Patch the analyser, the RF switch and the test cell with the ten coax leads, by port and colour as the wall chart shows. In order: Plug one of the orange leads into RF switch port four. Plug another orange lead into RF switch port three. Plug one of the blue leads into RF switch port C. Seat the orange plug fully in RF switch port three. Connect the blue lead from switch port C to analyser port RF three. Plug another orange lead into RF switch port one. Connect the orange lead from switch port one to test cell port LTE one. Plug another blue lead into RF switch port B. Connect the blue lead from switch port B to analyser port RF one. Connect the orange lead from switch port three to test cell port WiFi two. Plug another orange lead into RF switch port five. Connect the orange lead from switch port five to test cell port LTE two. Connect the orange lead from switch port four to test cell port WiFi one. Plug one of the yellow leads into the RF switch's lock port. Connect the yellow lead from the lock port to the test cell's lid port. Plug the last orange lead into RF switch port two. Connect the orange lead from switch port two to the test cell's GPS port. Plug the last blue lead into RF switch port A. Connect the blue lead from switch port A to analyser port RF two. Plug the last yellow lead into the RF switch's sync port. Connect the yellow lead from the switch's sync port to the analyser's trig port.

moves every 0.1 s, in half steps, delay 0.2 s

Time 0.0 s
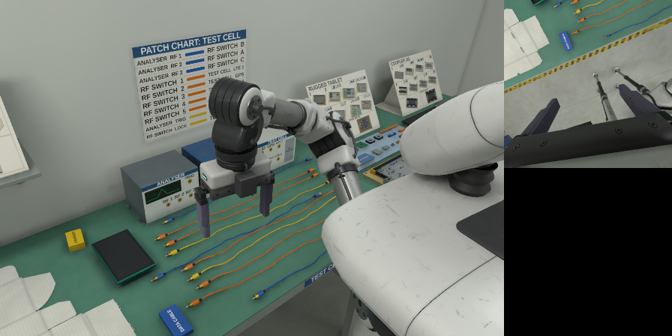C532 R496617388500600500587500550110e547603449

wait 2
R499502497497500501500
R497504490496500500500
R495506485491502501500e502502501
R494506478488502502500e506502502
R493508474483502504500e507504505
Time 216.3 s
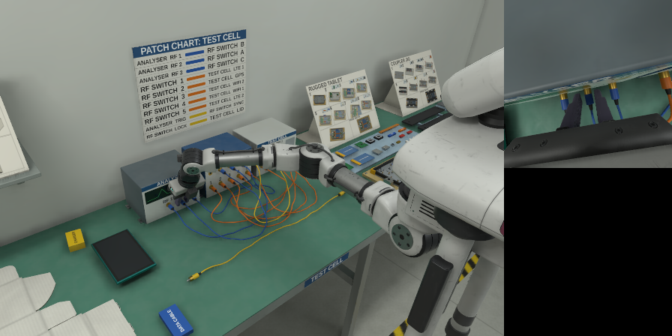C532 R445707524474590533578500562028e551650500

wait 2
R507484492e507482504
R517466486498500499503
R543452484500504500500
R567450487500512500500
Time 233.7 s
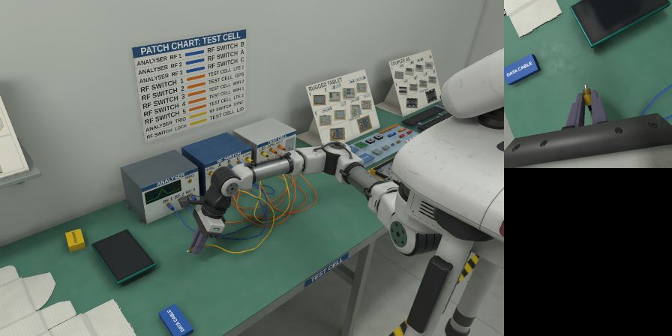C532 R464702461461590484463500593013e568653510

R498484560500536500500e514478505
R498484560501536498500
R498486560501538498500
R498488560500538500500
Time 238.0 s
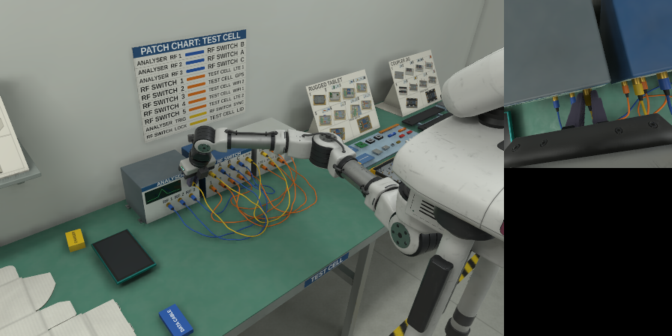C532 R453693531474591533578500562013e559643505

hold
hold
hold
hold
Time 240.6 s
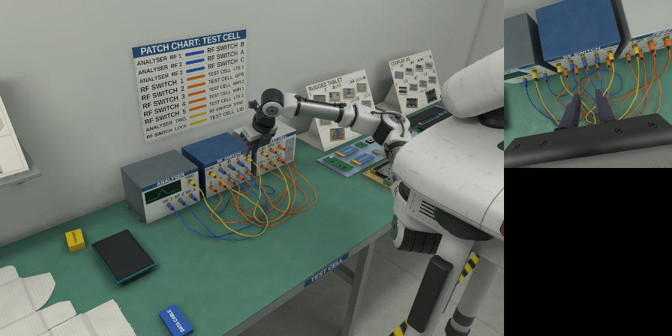C532 R503665538473591533578500562028e607629513

hold
hold
hold
hold
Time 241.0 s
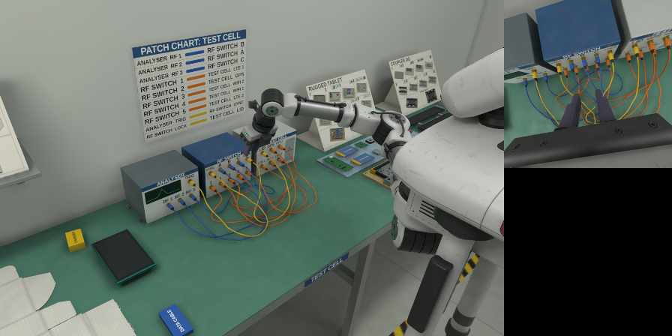C532 R503665538474591533578500562028e607629513

done
